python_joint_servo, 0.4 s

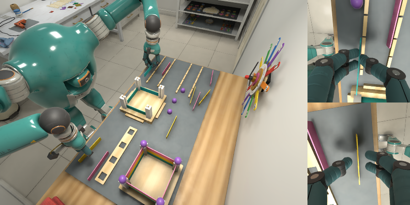R joints 113 89 -74 126 106 -88 -116, 407 -247 63, -8 0 -100, -100 2 8, 22, tips 0 -20 146, 12 19 147, -12 19 147. L joints 143 102 -107 130 -71 84 58, 380 301 81, -7 0 -100, 99 8 -7, 0, tips 0 8 144, 12 -6 146, -12 -6 146. Torso joints 344. Camera 774 -295 651, -34 52 -79, 85 52 -3
right.servo_j([1.978, 1.552, -1.294, 2.202, 1.845, -1.536, -2.018])
right.gripper.move(0.022)
right.move_thumb(0.000, -0.020, 0.146)
right.move_index(0.012, 0.019, 0.147)
right.move_middle(-0.012, 0.019, 0.147)
left.servo_j([2.495, 1.772, -1.860, 2.270, -1.244, 1.473, 1.012])
left.gripper.move(0.000)
left.move_thumb(0.000, 0.008, 0.144)
left.move_index(0.012, -0.006, 0.146)
left.move_middle(-0.012, -0.006, 0.146)
torso.move(0.344)

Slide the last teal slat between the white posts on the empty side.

right.move_index(0.012, 0.020, 0.146)
right.move_middle(-0.012, 0.020, 0.146)
left.servo_j([2.584, 1.557, -1.759, 2.067, -1.082, 1.581, 1.059])
left.move_thumb(0.000, -0.005, 0.138)
left.move_index(0.012, 0.004, 0.142)
left.move_middle(-0.012, 0.004, 0.141)
